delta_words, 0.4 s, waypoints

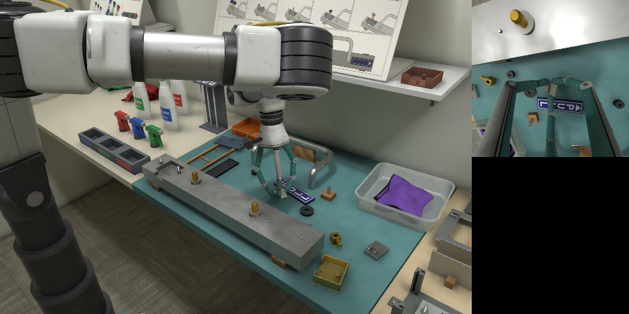R 66 622 814, 4 99 -17, -12 17 98, 24, tips 0 -9 200, 9 4 201, -31 19 200. Base. Camera 672, -4 52 85, 100 8 0

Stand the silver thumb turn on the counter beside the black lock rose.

R right 76 up 3 near 46 tipaway 29 ccw 1 tipleft 16 close 15i494500498m506497499 B500500500
